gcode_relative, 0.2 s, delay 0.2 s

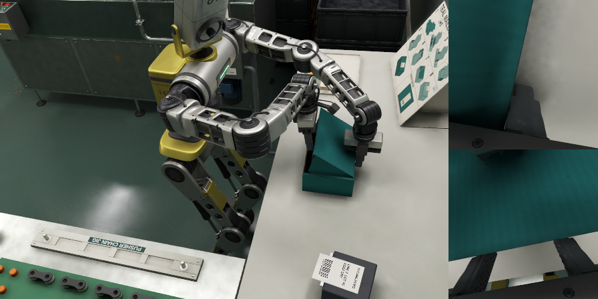R 408 -42 125, 14 2 -99, 12 -99 0, 70. L 562 -25 35, -1 0 -100, 99 12 -1, 0. Base. Camera 604 -1016 1072, -33 63 -70, 92 36 -11

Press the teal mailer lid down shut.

T1 G91 G1 X-2.8 Y0.1 Z-8.2
T2 G91 G1 X-0.1 Y0.3 Z-3.2
